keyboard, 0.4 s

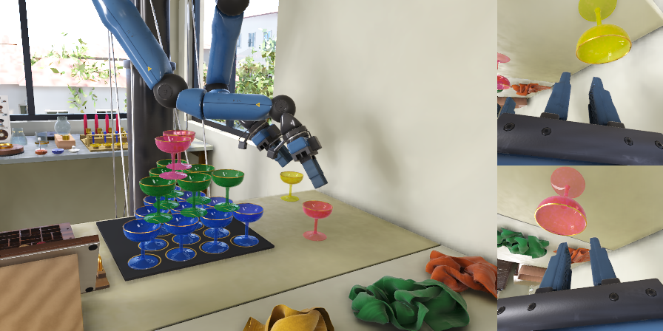R 200 280 990, 47 80 -37, 39 19 90, 28. L 133 279 1229, 67 71 -24, 50 -19 85, 28. Base. Camera 1070, 1 24 97, 100 -4 0

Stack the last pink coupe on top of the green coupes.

R> d5 f25 s3
